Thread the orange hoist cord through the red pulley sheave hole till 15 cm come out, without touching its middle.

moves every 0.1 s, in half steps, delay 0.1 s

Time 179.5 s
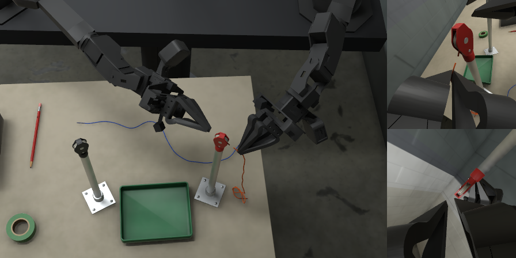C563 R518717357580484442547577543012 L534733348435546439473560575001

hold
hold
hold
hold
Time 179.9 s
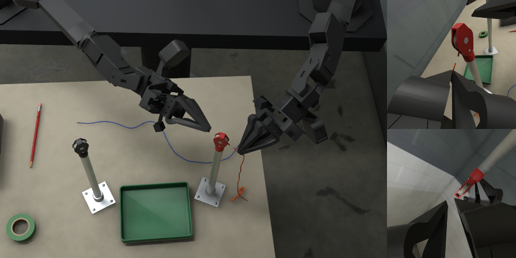C563 R518717357580484442547577543012 L535733348435546439473560575001

hold
hold
hold
hold
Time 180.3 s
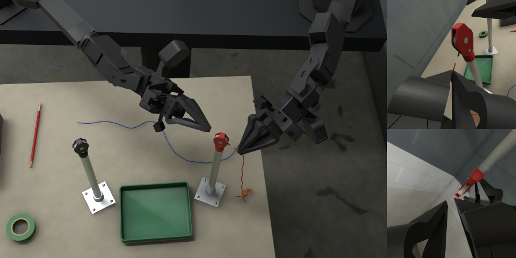C563 R518717357580484442547577543012 L535733348435546439473560575001

hold
hold
hold
hold
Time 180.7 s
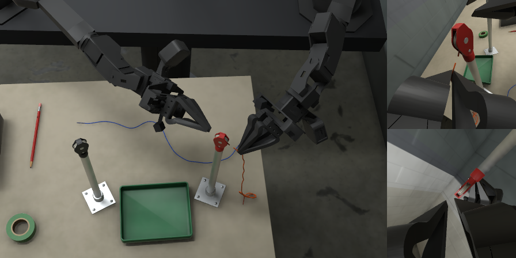C563 R518717357580484442547577543012 L535733348435546439473560575001

hold
hold
hold
hold
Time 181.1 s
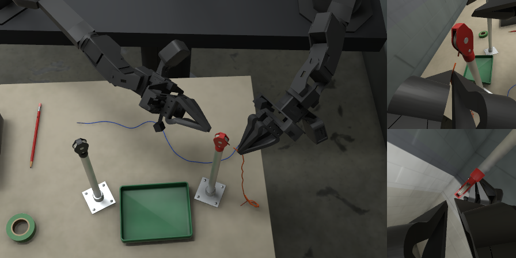C563 R518717357580484442547577543012 L535733348435546439473560575001

hold
hold
hold
hold
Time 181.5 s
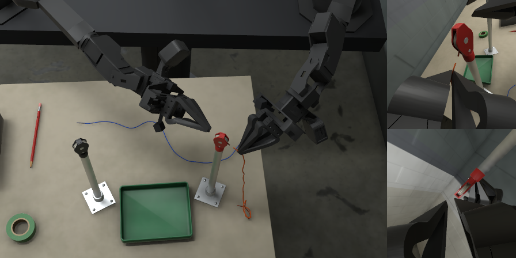C563 R518717357580484442547577543012 L535733348435546439473560575001

hold
hold
hold
hold
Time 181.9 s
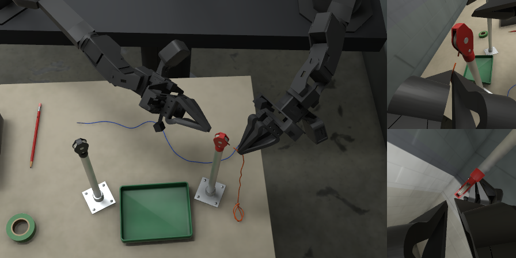C563 R518717357580484442547577543012 L535733348435546439473560575001

hold
hold
hold
hold
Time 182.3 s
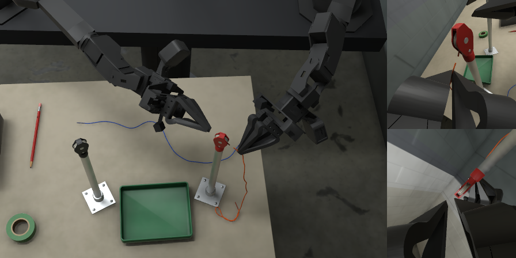C563 R518717357580484442547577543012 L535733348435546439473560575001

hold
hold
hold
hold
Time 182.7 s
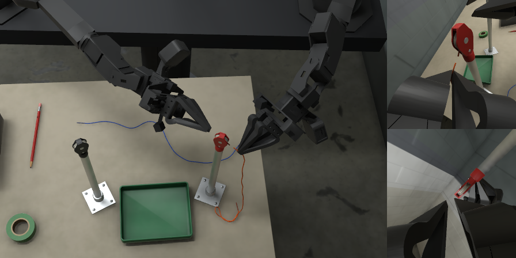C563 R518717357580484442547577543012 L535733348435546439473560575001

hold
hold
hold
hold
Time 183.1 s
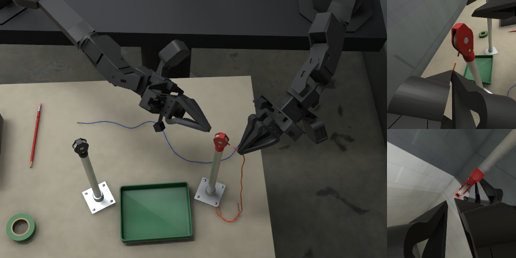C563 R518717357580484442547577543012 L535733348435546439473560575001

hold
hold
hold
hold
